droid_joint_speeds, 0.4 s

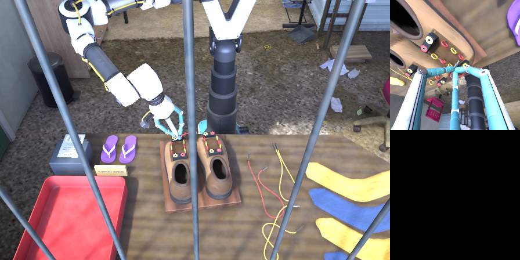R joints 92 70 -106 101 -75 71 13, 450 -264 929, -8 30 -95, -97 -23 1, 1, tips 0 -9 199, 4 4 199, -6 4 199. Torso joints 398. Base. Camera 1298 -304 1835, -69 8 -72, 14 99 -2

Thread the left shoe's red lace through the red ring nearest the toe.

[-0.05, 0.02, -0.01, -0.03, -0.01, -0.05, -0.08, 1.00, 0.000, 0.000, 0.000, 0.000, 0.000, 0.000, 0.000, 0.000, 0.000, 0.000, 0.000, 0.000, 0.000]
